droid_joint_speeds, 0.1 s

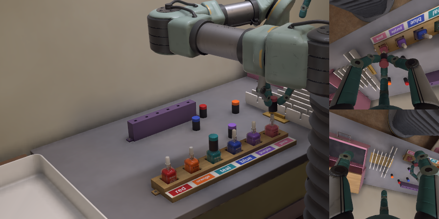R joints 108 32 -80 107 -117 131 121, 433 -131 300, 0 0 -100, 0 100 0, 142, tips 0 -82 147, 71 41 147, -71 41 147. L joints 90 26 -88 118 -126 112 164, 406 70 122, 0 0 -100, -31 95 0, 19, tips 0 17 146, 15 -9 146, -16 -9 146. Torso joints 308. Base. Camera -531 749 616, 85 -34 -41, -40 -91 -6

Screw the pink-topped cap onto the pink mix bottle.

[0.00, 0.00, 0.00, 0.00, 0.00, 0.00, 0.00, 0.00, 0.000, 0.000, 0.000, 0.000, 0.000, 0.000, 0.000, 0.000, 0.000, 0.00, 0.00, 0.00, 0.00, 0.00, 0.00, 0.00, 0.97, 0.000, 0.000, 0.000, 0.000, 0.000, 0.000, 0.000, 0.000, 0.000, 0.000, 0.000, 0.000, 0.00]
